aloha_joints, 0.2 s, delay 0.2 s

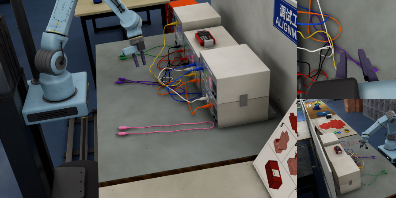R joints -52 34 -61 126 9 32 47, 471 -35 135, 13 -37 -92, -95 -33 0, 24. Torso joints 486. Base. Camera 380 -1637 889, 5 86 -51, 99 -13 -11
[-0.903, 0.594, -1.058, 2.206, 0.154, 0.554, 0.812, 0.34, 0.486, 0.000, 0.000, 0.000]

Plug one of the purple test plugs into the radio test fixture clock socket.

[-1.023, 0.798, -1.237, 2.167, 0.211, 0.992, 1.203, 0.34, 0.486, 0.000, 0.000, 0.000]
